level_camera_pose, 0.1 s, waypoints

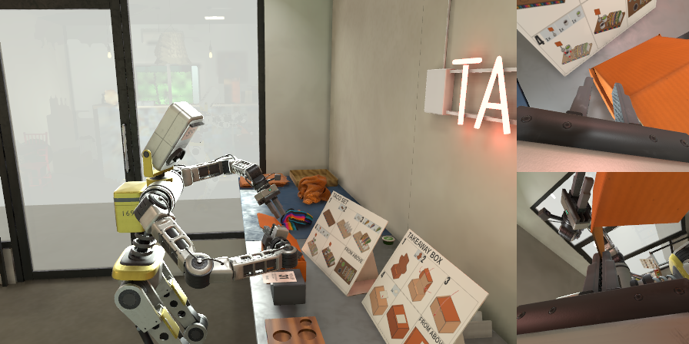R 22 546 1425, -32 -9 95, -33 95 -2, 2. L 82 556 1636, 53 80 -29, -57 8 -82, 30. Base. Camera 757, 0 22 97, 100 2 0
R506637606468491595467595498002 L521639659553580471443508418030 B500500500

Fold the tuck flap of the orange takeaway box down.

R505639606468497595490600500000 L526639646540585465427506432030
